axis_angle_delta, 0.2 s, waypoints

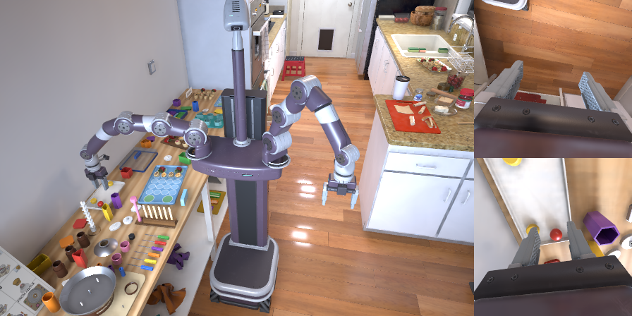R 182 -715 99, 0 0 -100, 1 100 0, 46. L 297 456 293, 0 0 -100, 0 100 0, 94. Base. Camera 1245 323 1154, -79 -21 -58, -23 97 -5

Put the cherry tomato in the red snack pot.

right position: 0.0 0.0 0.0; rotation: 0.18 -0.98 -0.07 0.1
left position: 0.0 0.0 0.0
base: 2.3 0.0 0.0
